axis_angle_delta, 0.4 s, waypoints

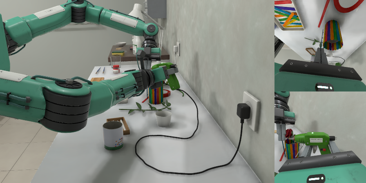R 735 241 182, 68 74 -3, 69 -62 37, 55. L 648 395 140, -13 -52 -84, 98 -21 -2, 1. Base. Camera 636 -802 438, -3 95 -30, 100 2 -4

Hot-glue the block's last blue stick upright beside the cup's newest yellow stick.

right position: 0.0 0.0 0.0; rotation: 0.68 0.18 -0.71 0.3
left position: 0.2 0.4 0.2; rotation: -0.01 0.00 -1.00 12.1; gripper: 0.0
base: 0.0 0.0 0.0
